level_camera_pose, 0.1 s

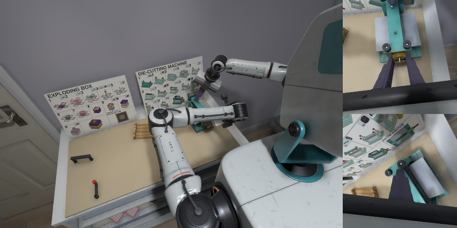R 104 664 741, -34 93 15, 87 38 -32, 0. L 168 702 592, -24 82 51, 91 0 42, 31. Base. Camera 784, -4 73 69, 100 6 0
R526666435466593515587538468000 L542675398476582551591500542031 B500500500

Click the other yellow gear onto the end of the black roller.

R527670433468594512588535468000 L540676402475580554591499542022
